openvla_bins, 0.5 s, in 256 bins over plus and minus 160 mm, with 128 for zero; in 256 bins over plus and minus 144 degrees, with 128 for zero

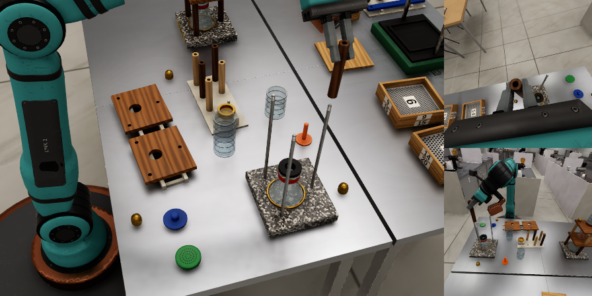R 224 -174 915, 19 98 7, -96 20 -18, 18. Base. Camera 1008, 0 -67 -75

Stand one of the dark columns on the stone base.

128 134 135 128 128 128 20 128 128 128
